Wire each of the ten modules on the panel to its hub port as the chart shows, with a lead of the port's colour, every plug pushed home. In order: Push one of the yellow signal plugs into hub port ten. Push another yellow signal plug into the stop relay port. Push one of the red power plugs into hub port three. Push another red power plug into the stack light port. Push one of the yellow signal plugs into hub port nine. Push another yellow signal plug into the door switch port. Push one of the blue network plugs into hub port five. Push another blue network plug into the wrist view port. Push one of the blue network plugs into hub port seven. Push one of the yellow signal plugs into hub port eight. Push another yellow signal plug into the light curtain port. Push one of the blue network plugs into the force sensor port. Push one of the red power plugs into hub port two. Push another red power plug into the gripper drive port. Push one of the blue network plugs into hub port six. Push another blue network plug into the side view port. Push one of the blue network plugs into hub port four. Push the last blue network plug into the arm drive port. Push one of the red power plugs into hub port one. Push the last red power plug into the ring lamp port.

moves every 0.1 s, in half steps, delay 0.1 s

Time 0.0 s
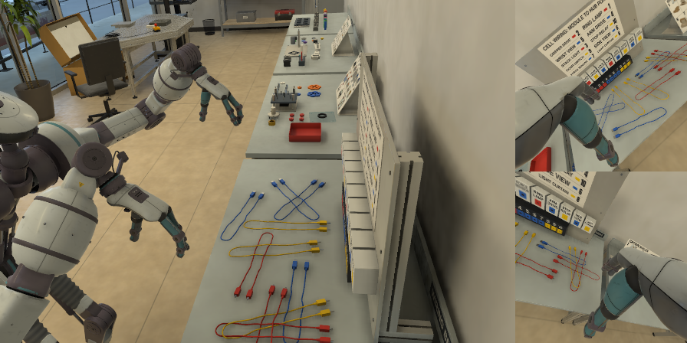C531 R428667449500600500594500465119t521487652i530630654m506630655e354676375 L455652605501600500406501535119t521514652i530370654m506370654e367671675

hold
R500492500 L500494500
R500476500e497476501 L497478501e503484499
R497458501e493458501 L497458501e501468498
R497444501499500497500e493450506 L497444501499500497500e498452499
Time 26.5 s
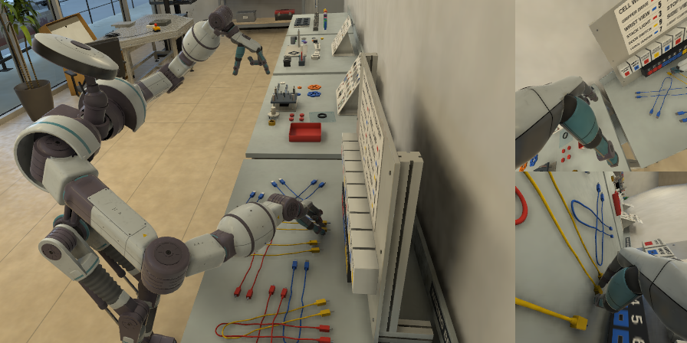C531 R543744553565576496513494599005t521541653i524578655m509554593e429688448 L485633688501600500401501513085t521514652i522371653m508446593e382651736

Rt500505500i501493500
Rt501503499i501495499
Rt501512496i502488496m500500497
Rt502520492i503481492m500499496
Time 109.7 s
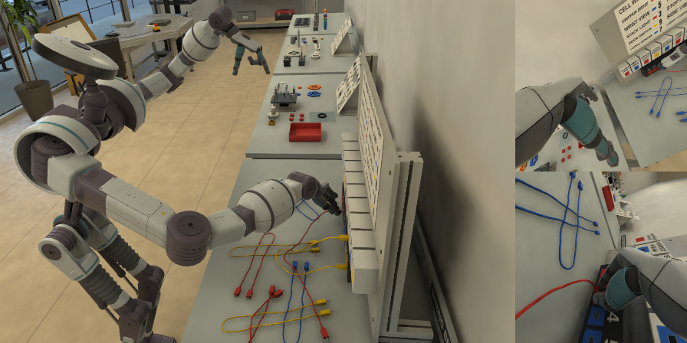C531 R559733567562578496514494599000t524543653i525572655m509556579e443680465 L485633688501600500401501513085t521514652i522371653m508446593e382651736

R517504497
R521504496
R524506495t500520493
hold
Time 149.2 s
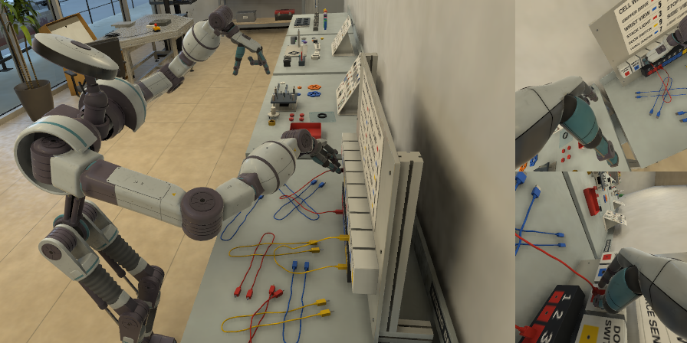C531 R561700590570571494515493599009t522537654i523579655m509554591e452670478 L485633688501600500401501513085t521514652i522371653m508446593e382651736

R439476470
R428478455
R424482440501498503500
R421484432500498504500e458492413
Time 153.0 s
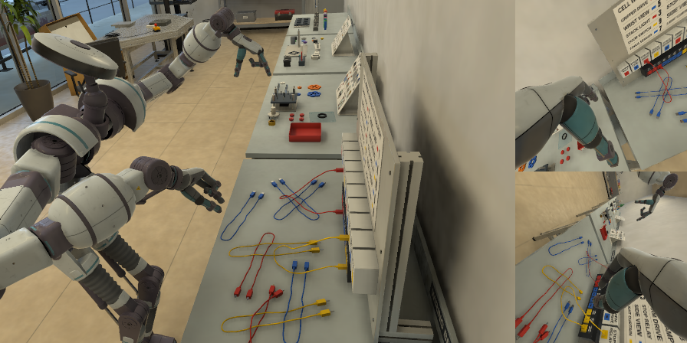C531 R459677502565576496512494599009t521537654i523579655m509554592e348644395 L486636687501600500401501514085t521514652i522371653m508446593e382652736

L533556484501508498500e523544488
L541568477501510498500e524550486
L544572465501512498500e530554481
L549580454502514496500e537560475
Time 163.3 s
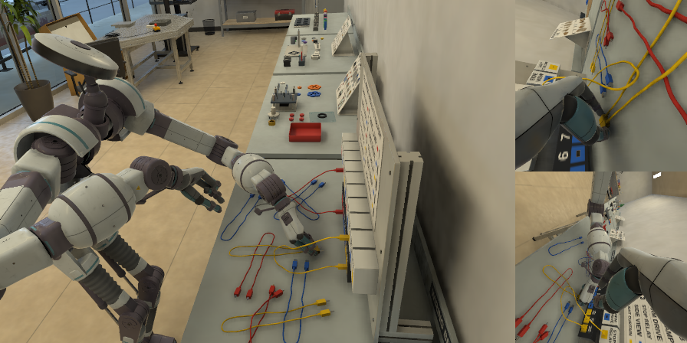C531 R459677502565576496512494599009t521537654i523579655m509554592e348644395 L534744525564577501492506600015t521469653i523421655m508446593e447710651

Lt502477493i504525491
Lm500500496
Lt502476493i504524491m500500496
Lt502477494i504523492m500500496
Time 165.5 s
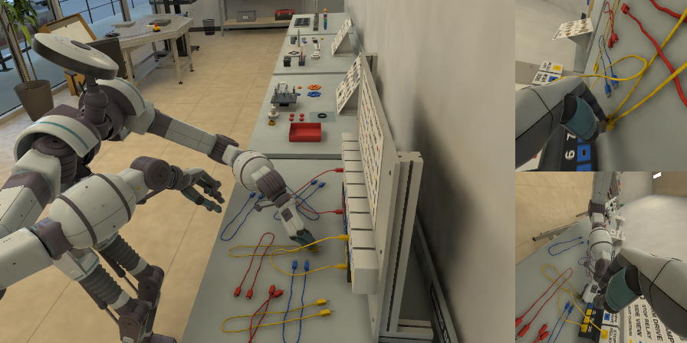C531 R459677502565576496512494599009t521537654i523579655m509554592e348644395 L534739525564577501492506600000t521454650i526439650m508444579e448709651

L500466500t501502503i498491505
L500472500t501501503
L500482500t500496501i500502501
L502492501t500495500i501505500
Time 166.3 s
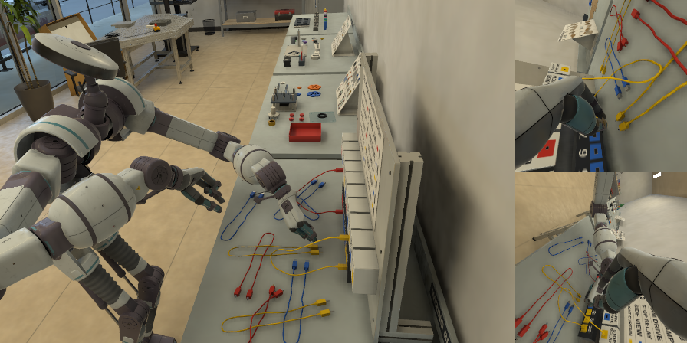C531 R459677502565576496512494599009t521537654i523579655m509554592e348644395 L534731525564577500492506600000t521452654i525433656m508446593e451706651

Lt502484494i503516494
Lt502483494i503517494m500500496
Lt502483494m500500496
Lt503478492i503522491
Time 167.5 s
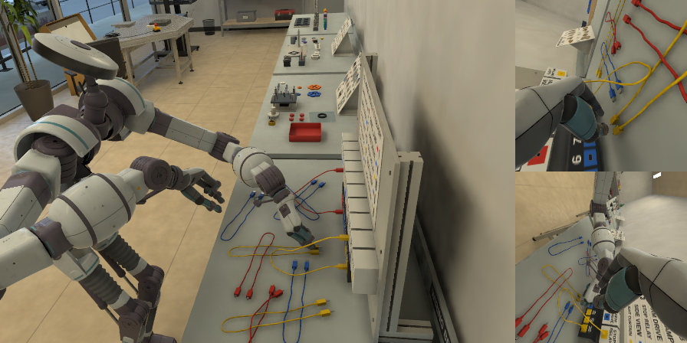C531 R459677502565576496512494599009t521537654i523579655m509554592e348644395 L532736524564576496499506600008t521462653i524422655m509446593e449707652

L493524497500506500500
L496514498
Lt502500500
Lt504500500
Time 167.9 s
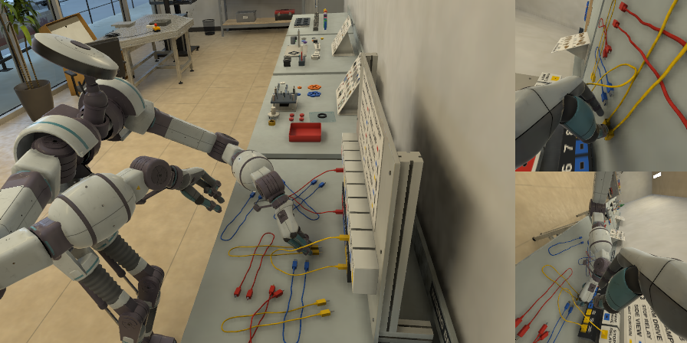C531 R459676502565576496512494599009t521537654i523579655m509554592e348644395 L530741523565576493503506600009t518463653i524421655m509446593e448708653

hold
Lt506500501
Lt507500501
L504506500
L506508501499502502500t508500501
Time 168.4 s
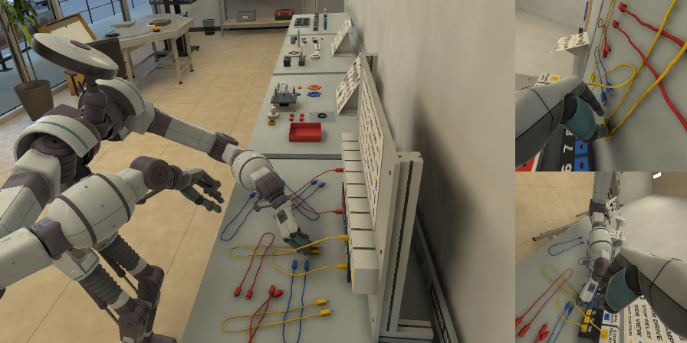C531 R459677502565576496512494599009t521537654i523579655m509554592e348644395 L530741523565576493503506600009t518463653i524421655m509446593e448708653

L511508500
L515510500t508499500
L518512499
L516514498
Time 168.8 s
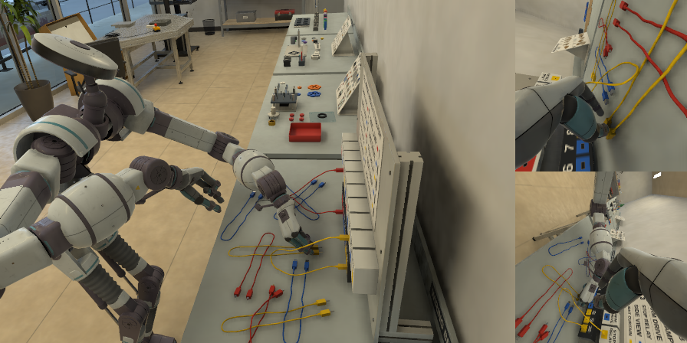C531 R459677502565576496513494599009t521537654i523579655m509554592e348644395 L531741523564576493504506600008t521462653i524421655m509446593e449707653

L513514499t506501501
hold
Lt505502501
Lt505503501
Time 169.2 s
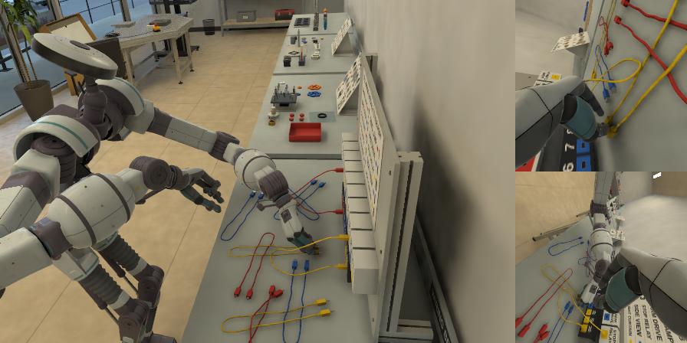C531 R459677502565576496512494599009t521537654i523579655m509554592e348644395 L533741523564576493504506600007t522461653i524421655m509446593e450706652

hold
Lt505504501
hold
L504510502498500504500
L505504502t506504501
L505492502t506505501
L504480502
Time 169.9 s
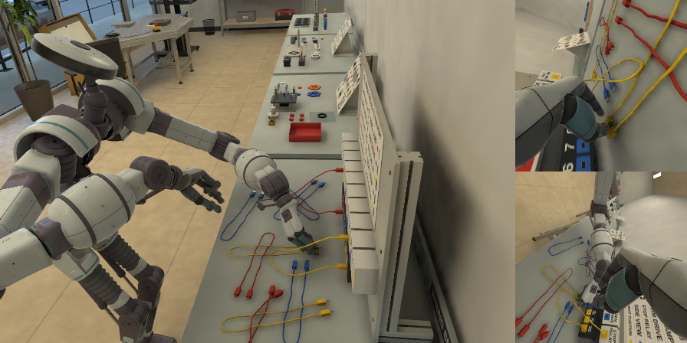C531 R459677502565576496513494599009t521537654i523579655m509554592e348644395 L533740523564577492504506600008t523462653i524421655m509446593e450706652

L502470501t502504501
L499464502t496499500
L499472502t495497499
L500482500
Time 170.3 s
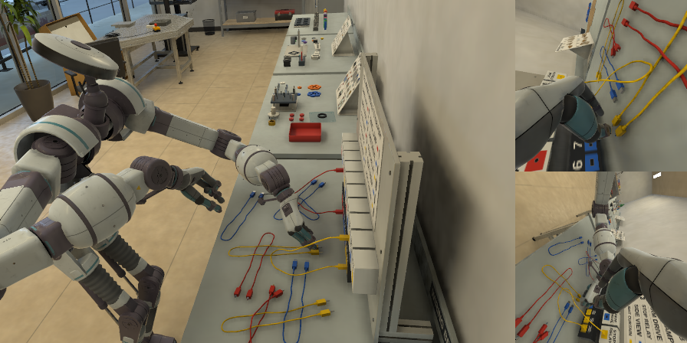C531 R459677502565576496512494599009t521537654i523579655m509554592e348644395 L534734523563577492504507600011t524465654i524421655m509446593e451704653

L502492501
hold
Lt499500500
L500500500
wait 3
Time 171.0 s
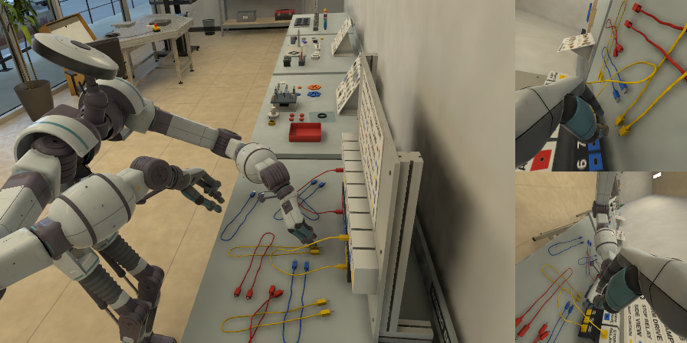C531 R459677502565576496512494599009t521537654i523579655m509554592e348644395 L534732523563577492504507600009t521463653i524421655m509446593e452702653

L495506496501500498500
L491514491
L486524487501498498500
L485530485
L486534487
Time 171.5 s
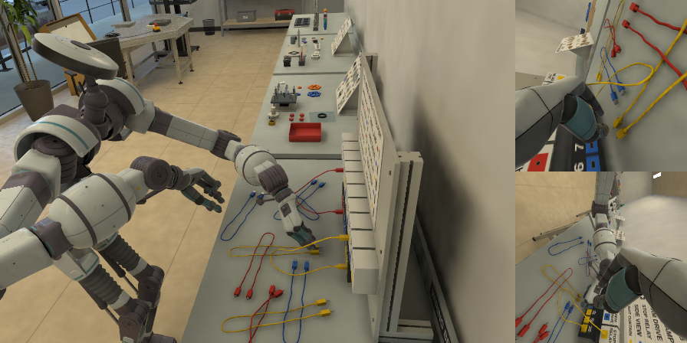C531 R459677502565576496512494599009t521537654i523579655m509554592e348644395 L532735522564576493504506600009t521463653i524421655m509446593e451705652

L491528491
L495522496
L496514498
hold
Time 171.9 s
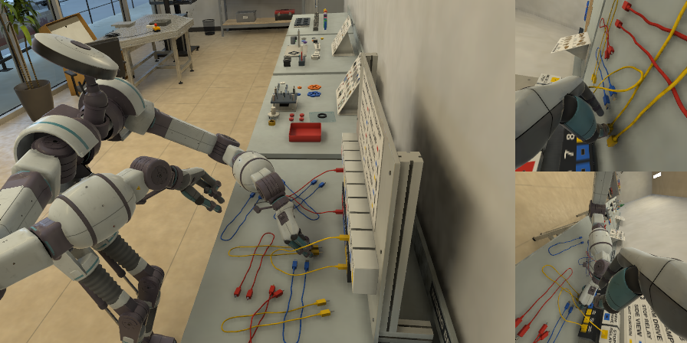C531 R459677502565576496512494599009t521537654i523579655m509554592e348644395 L530741519564576493503506600009t521463653i524421655m509446593e449708650

hold
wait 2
L500504500
L500506500
L500506500
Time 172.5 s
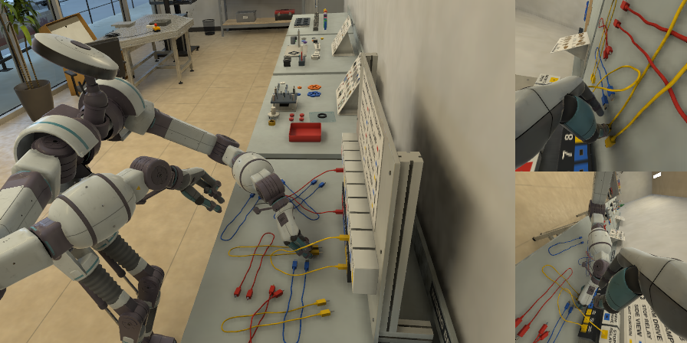C531 R459677502565576496512494599009t521537654i523579655m509554592e348644395 L530742519564576493503506600009t521463653i524421655m509446593e449708650

L502498501
hold
Lt502500500
Lt501500500
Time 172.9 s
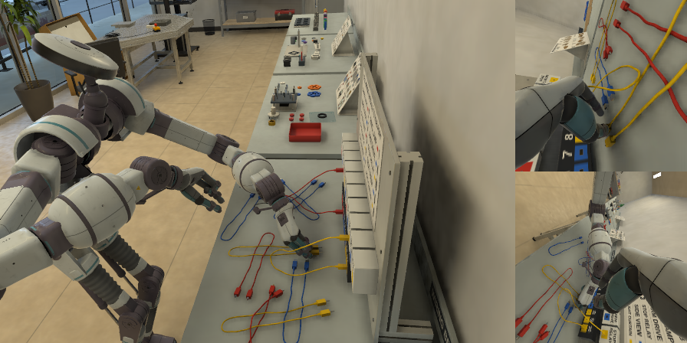C531 R459677502565576496512494599009t521537654i523579655m509554592e348644395 L530742519564576493503506600009t521463653i524421655m509446593e449708650

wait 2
L501502498
L502504496
L506504492t500500501
L509504489
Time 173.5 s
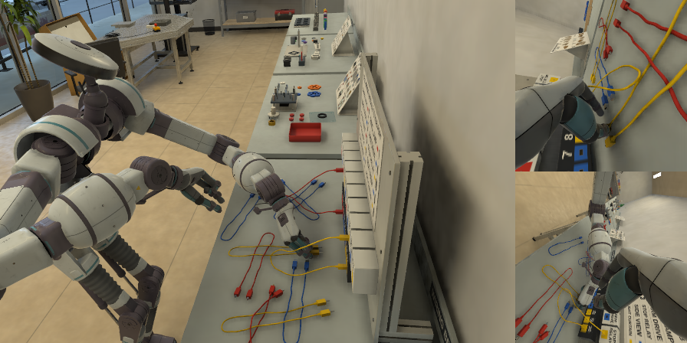C531 R459677502565576496512494599009t521537654i523579655m509554592e348644395 L530742519564576493503506600009t521463653i524421655m509446593e449708649

L512504483
L513504482501500503500t501499500
L512504483t502499500
L509504489
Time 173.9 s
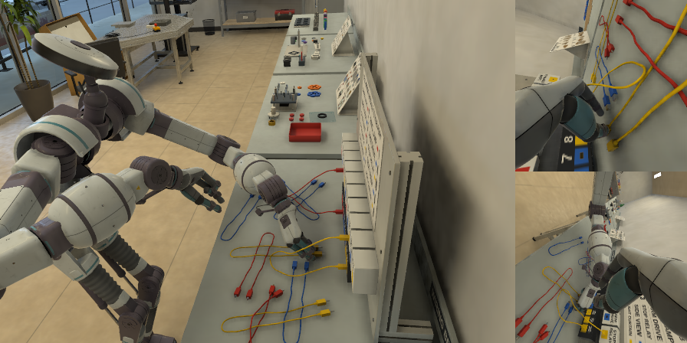C531 R459677502565576496513494599009t521537654i523579655m509554592e348644395 L532742516564577494503506600010t520464654i524421655m509446593e451708646

L507500494
L503494497t503499499
L505480502498500499500
L508466508
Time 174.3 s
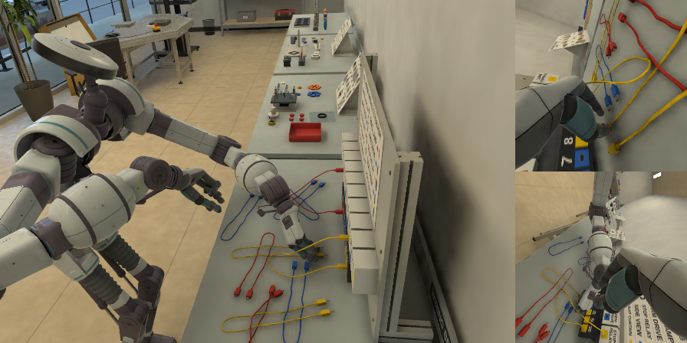C531 R459677502565576496513494599009t521537654i523579655m509554592e348644395 L533741515563577494503505600009t522463654i524421655m509446593e452707644

L510458513t499500500
L509460515
L510468513
L509478510
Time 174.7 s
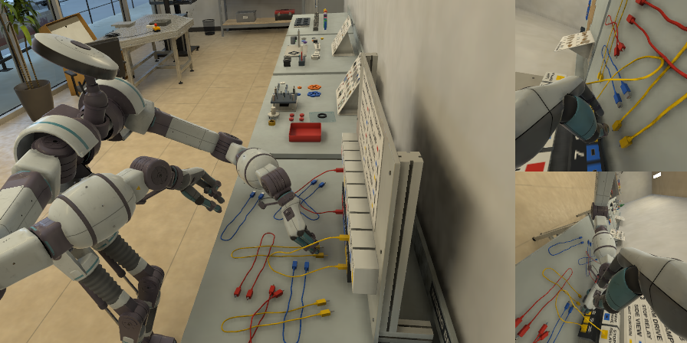C531 R459677502565576496512494599009t521537654i523579655m509554592e348644395 L535734517564577493503506600009t522462653i524421655m509446593e453704646

L505490504
hold
hold
L500500500
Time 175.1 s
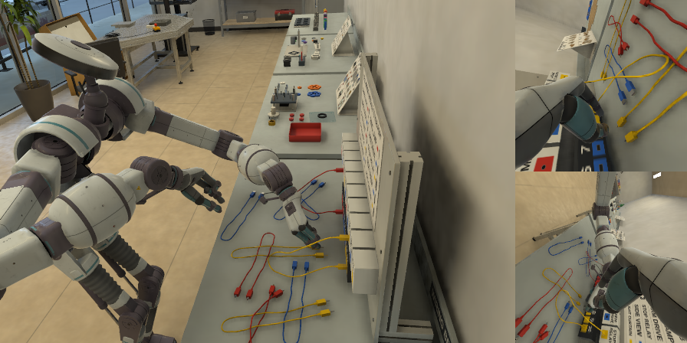C531 R459677502565576496513494599009t521537654i523579655m509554592e348644395 L536731518564577493503506600008t522462653i524421655m509446593e454702647

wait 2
L502508501
L501518503501502498500
L501532503
L504540502500502500500
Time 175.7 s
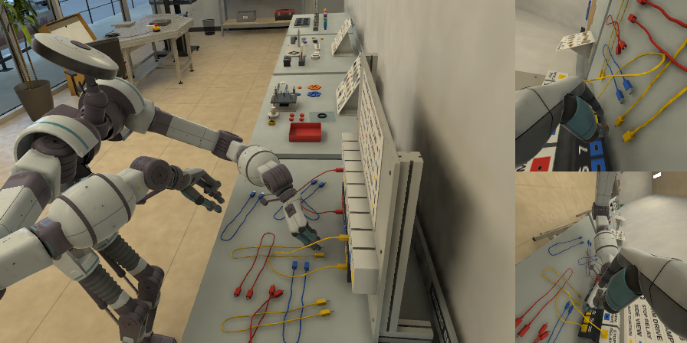C531 R459677502565576496512494599009t521537654i523579655m509554592e348644395 L536733519564576493504506600008t522462653i524421655m509446593e454703648

L504542502500504500500
L502536501
L500526500
L498514499
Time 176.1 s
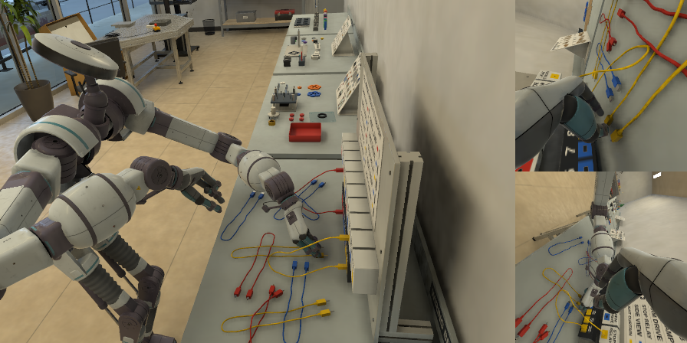C531 R459677502565576496512494599009t521537654i523579655m509554592e348644395 L537741519564576492506506600008t522462653i524421655m509446593e452705647

L500504500
L500502500
hold
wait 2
L500504500
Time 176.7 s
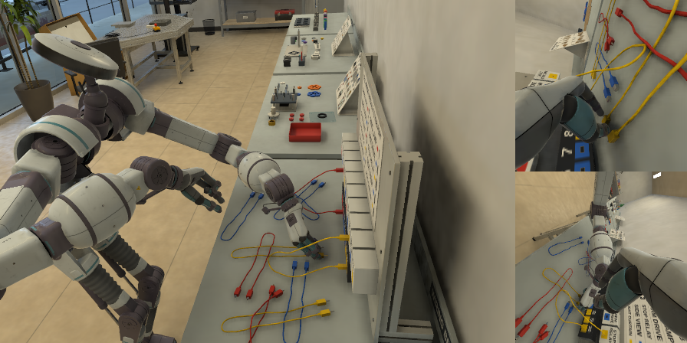C531 R459677502565576496512494599009t521537654i523579655m509554592e348644395 L537742519564576492506506600008t522462653i524421655m509446593e452706647

L500506500
L500506500
L500504500
L500506500
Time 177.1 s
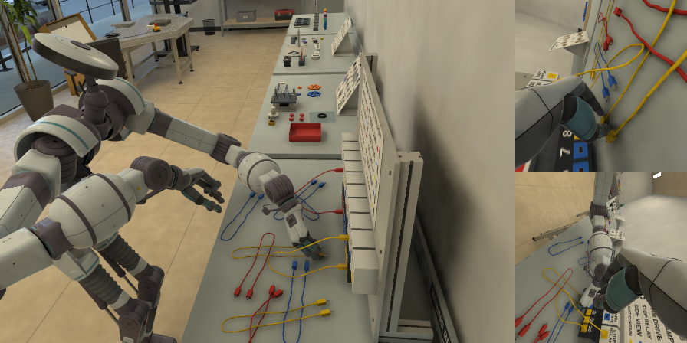C531 R459677502565576496512494599009t521537654i523579655m509554592e348644395 L537743519564576492506506600008t522462653i524421655m509446593e451706647

L500506500
L500500500t500501500
hold
hold
hold
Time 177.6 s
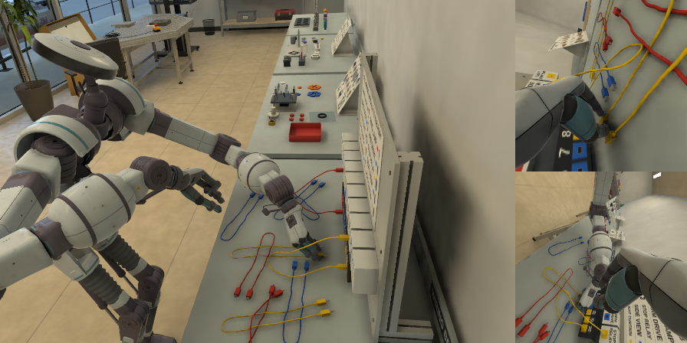C531 R459677502565576496512494599009t521537654i523579655m509554592e348644395 L537744519564576492506506600009t521463653i524421655m509446593e451707647

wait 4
L500502500
L500504500
hold
L500500500
hold
hold
Lt501500501
hold
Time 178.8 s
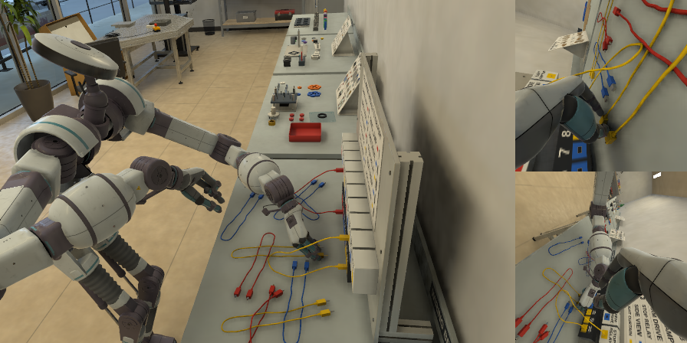C531 R459677502565576496512494599009t521537654i523579655m509554592e348644395 L537744519564576492506506600009t521463653i524421655m509446593e451707647

hold
Lt501497500i500502500
Lt501494499i500504500
Lt500493499
Lt500495500i500504500
Lt500501500i500499500
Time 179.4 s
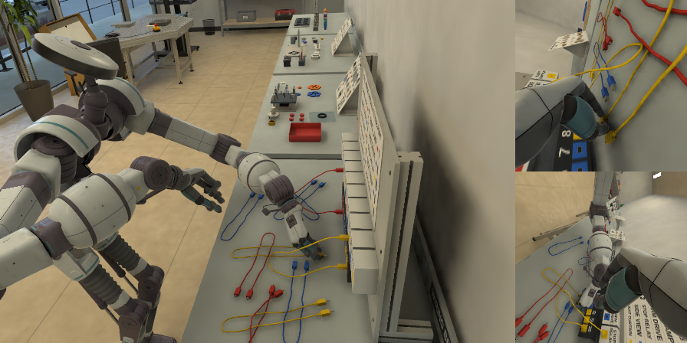C531 R459677502565576496512494599009t521537654i523579655m509554592e348644395 L537744519564576492506506600003t521458653i524424655m509446593e451707647

Lt501494498i501508498m500500499
Lt502485495i502515495m500501496
Lt503479492i504521492
Lm500500496
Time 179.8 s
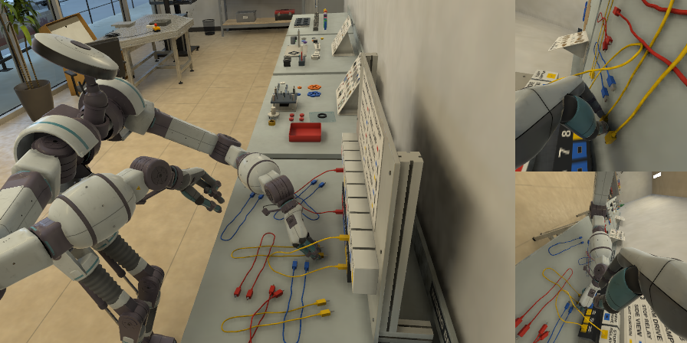C531 R459677502565576496512494599009t521537654i523579655m509554592e348644395 L537744519564576492506506600000t521457653i524426654m509446591e451707647

Lm500500496
Lm500500496
Lm500500496
hold
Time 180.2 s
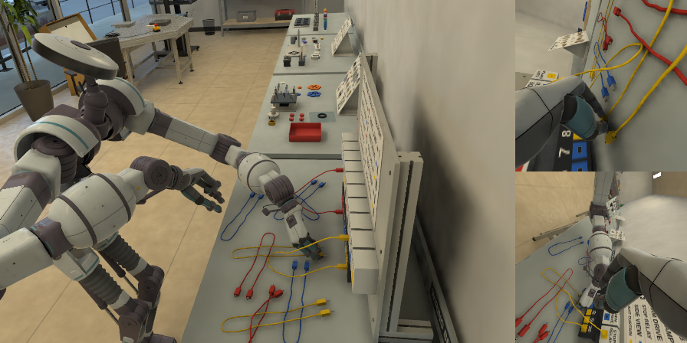C531 R459677502565576496512494599009t521537654i523579655m509554592e348644395 L537744519564576492506506600000t521456652i525427654m509446586e451707647

L500496500m500500496
L500490500499500502500
L502476496m500499497
L502460490500502500500
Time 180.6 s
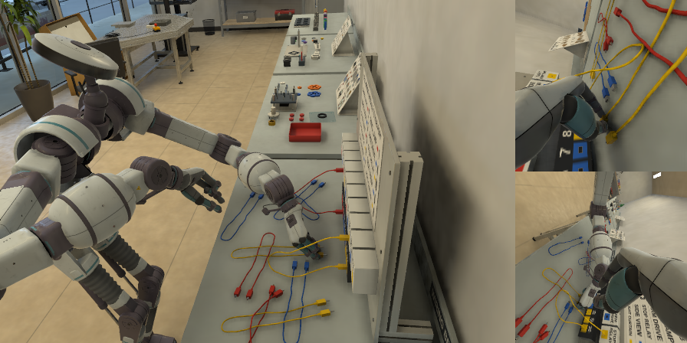C531 R459677502565576496512494599009t521537654i523579655m509554592e348644395 L537743519564577492506506600000t521456652i525427654m509446581e451706647

L502446477500504500500
L504438462500506500500
L510448454500508500500
L515474452500508500500
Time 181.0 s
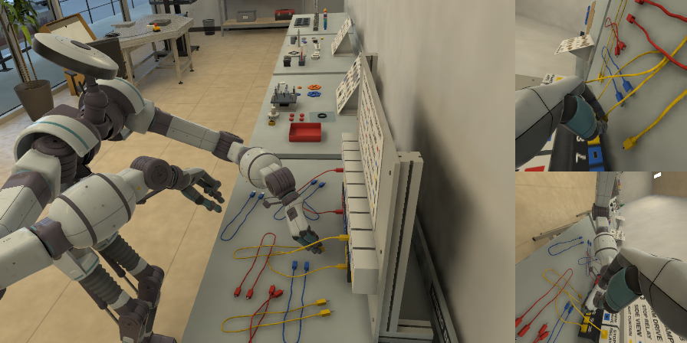C531 R459677502565576496513494599009t521537654i523579655m509554592e348644395 L538732514564576490508506599000t521456652i525427654m509445580e455702644

L518500460499506502500
L523518473500504500500
L521524487
L513522495m500499499
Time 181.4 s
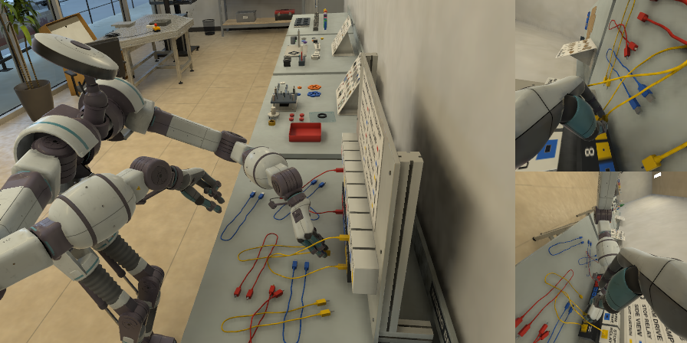C531 R459677502565576496513494599009t521537654i523579655m509554592e348644395 L542731506563577487513506599000t521456652i525427654m509445580e459698636

L509512500
L504504500
hold
hold
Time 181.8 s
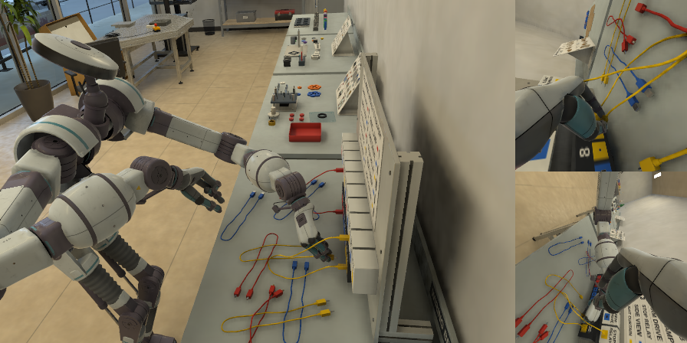C531 R459677502565576496512494599009t521537654i523579655m509554592e348644395 L544734505563577487513506599000t521456652i525427654m509444579e459699634

hold
hold
L516500498500492500500
L528498495499486497500
L525498494499490497500
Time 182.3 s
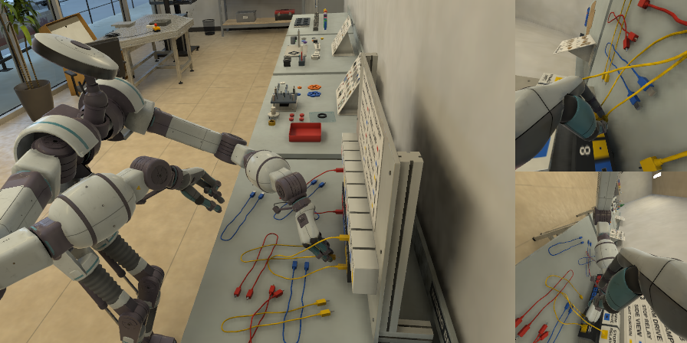C531 R459677502565576496513494599009t521537654i523579655m509554592e348644395 L546734505564576489509506599000t521456652i525427654m509444579e459699633

L512500497500496500500
L509500500
L507500499
L507500499
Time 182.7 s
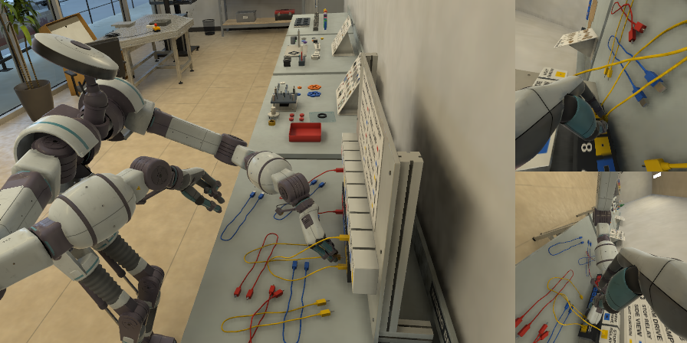C531 R459677502565576496512494599009t521537654i523579655m509554592e348644395 L549734504564576491506506600000t521456652i525427654m509444579e459699630

L505500498
L504502500
L504502500
L504500500
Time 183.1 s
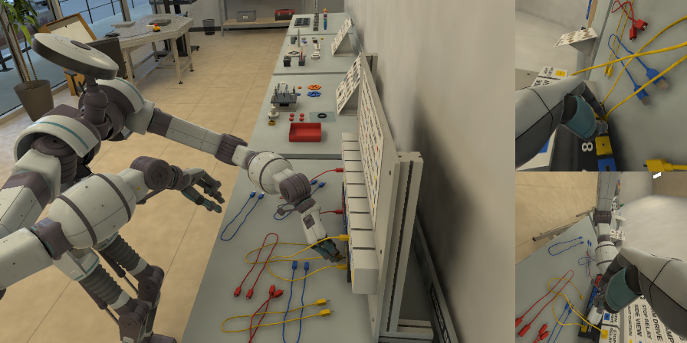C531 R459677502565576496513494599009t521537654i523579655m509554592e348644395 L550734504564576491506506600000t521456652i525427654m509444579e459699629

L504500500
hold
L503500499
hold
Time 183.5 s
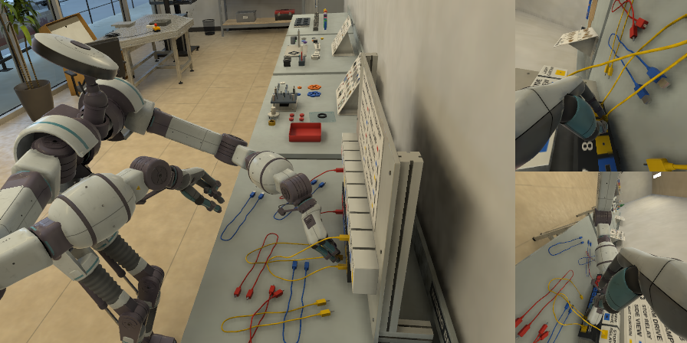C531 R459677502565576496513494599009t521537654i523579655m509554592e348644395 L551734504564576491506506600000t521456652i525427654m509444579e459698629

hold
hold
L507502499
L514504498
L517504497
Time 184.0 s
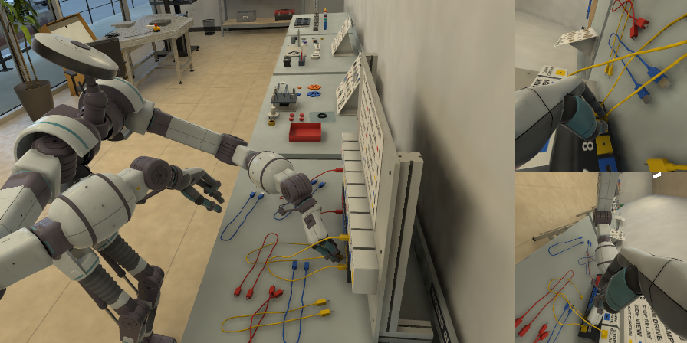C531 R459677502565576496512494599009t521537654i523579655m509554592e348644395 L551734504564576491506506600000t521456652i525427654m509444579e460698629

L517504497
L521504498
L522506499
L520506500
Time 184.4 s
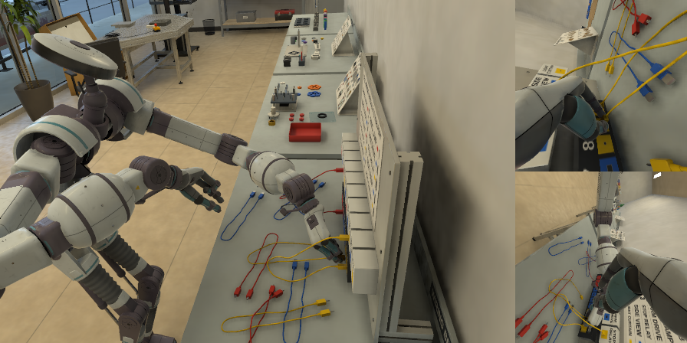C531 R459676502565576496512494599009t521537654i523579655m509554592e348644395 L553734503564576491506506600000t522456652i525427654m509444579e460697627

hold
L508506501
L502504501
L499504502
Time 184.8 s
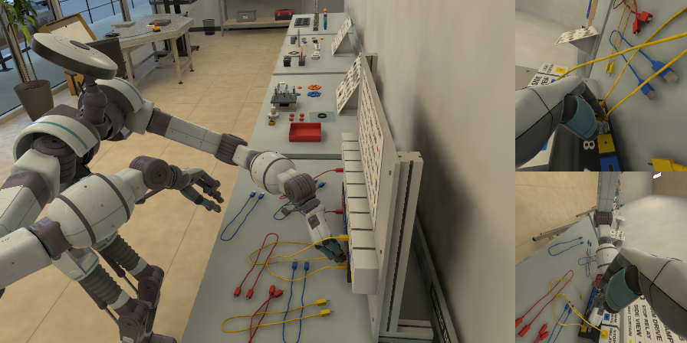C531 R459676502565576496512494599009t521537654i523579655m509554592e348644395 L554734503564576491506506600000t522456652i526428654m509444579e460697627

L499504502
hold
hold
Lt502490497i501510497
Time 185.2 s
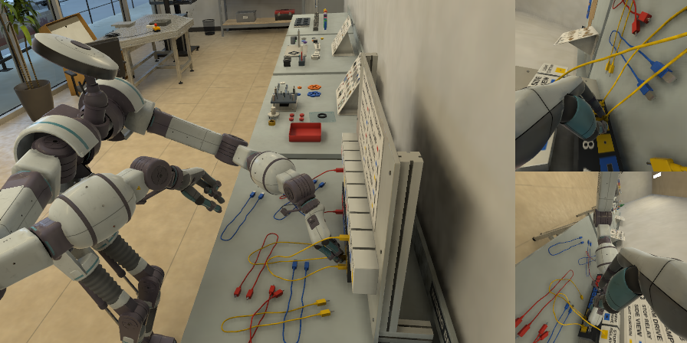C531 R459677502565576496512494599009t521537654i523579655m509554592e348644395 L553734504564576491506506600000t521456652i525427654m509444579e460698627

Lt501500500i500501500
L500502500t500501500i500499500
hold
Lt500501500
Li500499500
L498498499
L496492500t501501500
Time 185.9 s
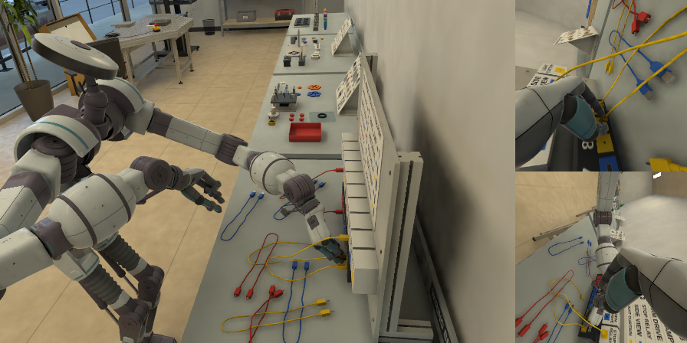C531 R459677502565576496512494599009t521537654i523579655m509554592e348644395 L553734504564576491506506600004t521458652i525424654m509444579e460698627

L488480501
L480468504i500501500
L470456504t500501500i499500500m500501504e505488522
L461444504t500502500i499498500m500502508e506484527
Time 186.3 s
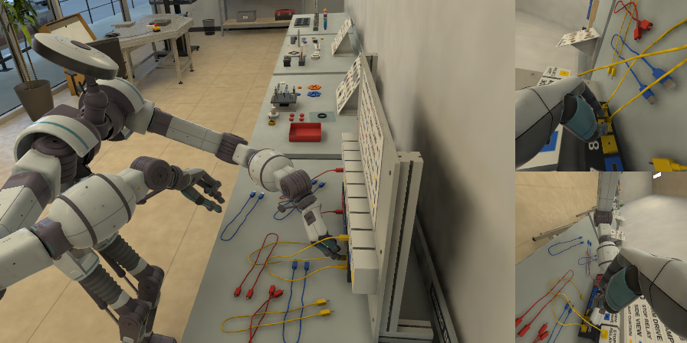C531 R459677502565576496512494599009t521537654i523579655m509554592e348644395 L550729504564576491506506600005t521459652i525424654m509444579e460697629

L456434506t500503501m500503507
L448430508i499498500m500502505
R505504502 L448432514m500501504
R515510505500502500500 L452436525m500500503
